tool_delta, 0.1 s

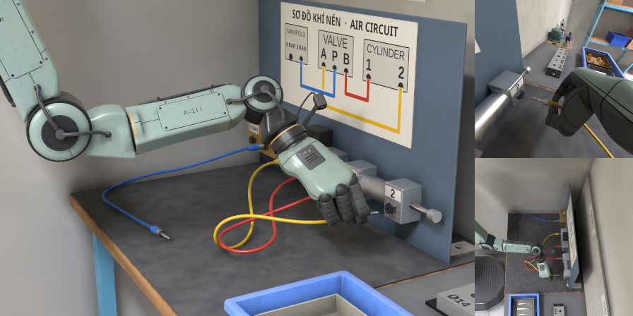R 188 484 1204, 38 91 17, 41 0 -91, 0, tips 23 41 128, 24 68 132, 8 54 76, -13 52 67. Base. Camera 556, 0 29 96, 100 2 0

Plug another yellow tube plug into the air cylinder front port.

R502499502500500499501t501506498i501494497m500500500r500500500 B500500500
